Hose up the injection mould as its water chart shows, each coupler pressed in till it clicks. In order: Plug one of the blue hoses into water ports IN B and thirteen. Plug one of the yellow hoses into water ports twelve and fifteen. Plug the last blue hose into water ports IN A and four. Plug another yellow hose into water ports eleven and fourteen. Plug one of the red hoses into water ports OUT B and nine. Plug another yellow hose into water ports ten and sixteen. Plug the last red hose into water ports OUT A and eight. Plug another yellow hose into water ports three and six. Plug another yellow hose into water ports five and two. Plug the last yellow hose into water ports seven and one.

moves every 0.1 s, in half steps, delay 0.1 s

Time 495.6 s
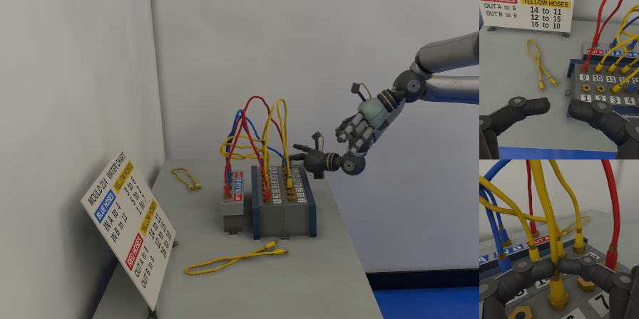C517 R526643702414507551551500586002t500487629i523589639m500507631r477591638e630591713 L556605622418558502502500600017t500518629i523399631m500483631r477399631e631539554

R535496485500500496500t500501500i500510492m500505500 L502458488494506492500
R535480483496496490500t500499500m500503501 L499440482492510488500
R531466485491492480500t500497500m500503500 L499430476491514486500
R527452485487490474500 L497430476491514486500
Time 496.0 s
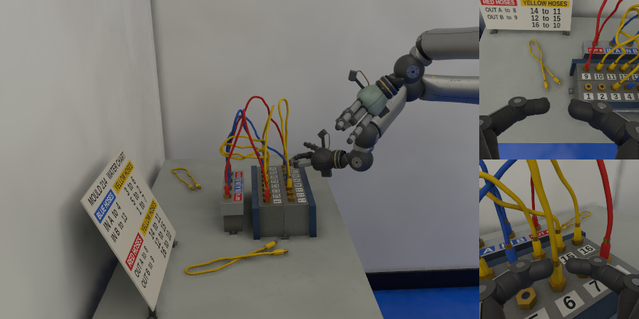C517 R532641699414513549549499587012t500485629i523602630m500514631r477602630e631590716 L555595619423563503508504600017t500518629i523399631m500483631r477399631e635538549

R528448487487488470500 L497438480494512488500
R530446489487486470500 L497450486494510490500e516490495
R532446493487484470500 L500464492496508494500
R538444502491484470500 L500480496
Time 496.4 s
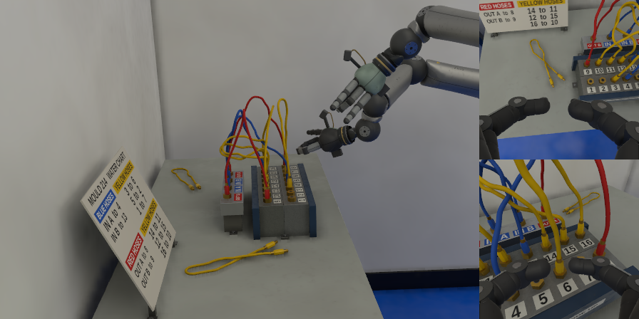C517 R538631696415536538540498592017t500482629i523602630m500517630r477602629e636578725 L555583614429570507517508598017t500518629i523399631m500483631r477399631e639536544

R547442512497484472500 L502494500500500498500
R557440528505482476500e552450554
R568434543511482478500e566434553
R574434555515482479500e576424547
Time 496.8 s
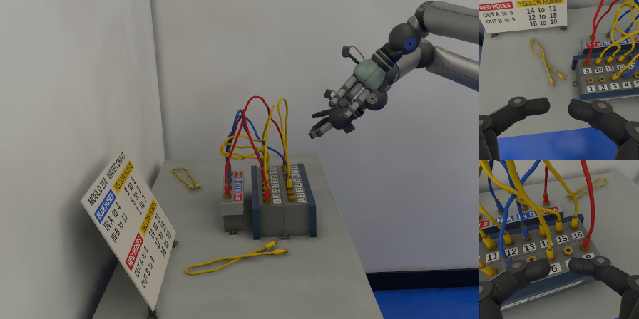C517 R549619699419552528527490596017t500482629i523602630m500517630r477602629e645567737 L554582614430571507518508598017t500518629i523399631m500483631r477399631e640536544

R574436557519482479500e582426541
R574438557519482481500e586440539
R572438557519482481500e586456541
R572440557517482481500e588462537
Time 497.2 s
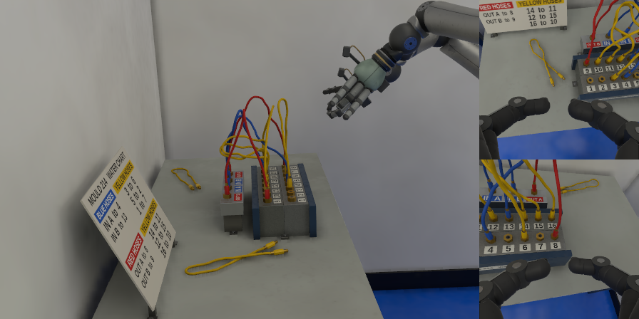C517 R565605711423559524511474596017t500482629i523602630m500517630r477602629e663551747 L555582614429571507518508598017t500518629i523399631m500483631r477399631e640536544

R574438559517482481500e590470536 L502498500
R574438557517482481500e581486535
R572438555517480483500e581488529
R566442551515482483500e579484519
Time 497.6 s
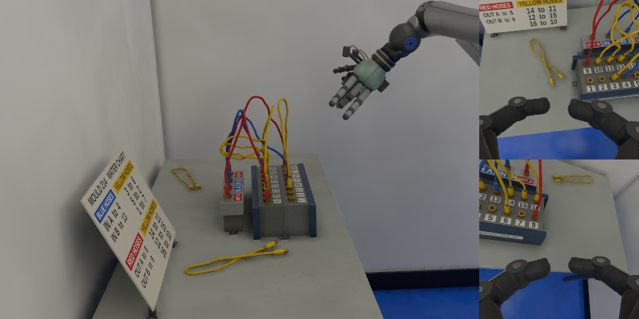C517 R580592724428566522493462592017t500482629i523602629m500517630r477602629e683545756 L555582614429571507518508598017t500518629i523399631m500483631r477399631e640536544

R560448546513484485500e563490514
R547460534512488490500
R533474523508490492500
R516486511
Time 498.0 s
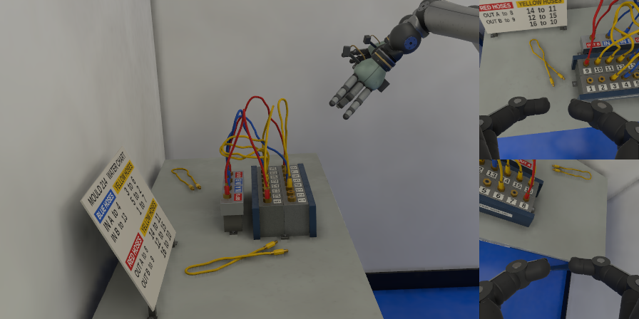C517 R592583733431570520479454586017t500482629i523602629m500517630r477602629e698544761 L555582614429571507518508598017t500518629i523399631m500483631r477399631e640536544

hold
hold
hold
hold
